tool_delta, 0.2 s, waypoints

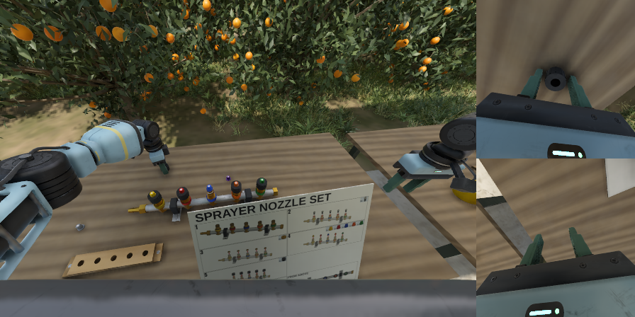R 479 402 266, 0 100 0, -100 0 1, 51. L -337 551 476, 0 100 0, -43 0 90, 50. Base. Camera 569, 0 72 69, 100 0 0

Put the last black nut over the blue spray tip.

R500500500 L500500500500500500460 B500500500
